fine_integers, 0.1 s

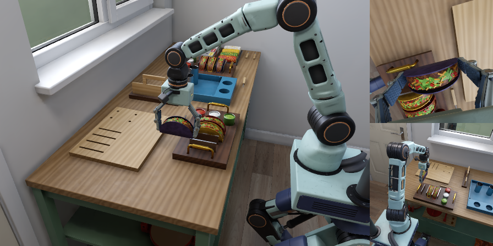R 509 4 112, 1 1 -100, 100 -3 1, 123. Base. Camera 256 840 707, 22 -81 -54, -96 -27 2
50875,388,11176,22476,21909,180,12328,0,0,0

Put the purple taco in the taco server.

46510,-2141,10876,22521,21926,49,12097,4,-5,2
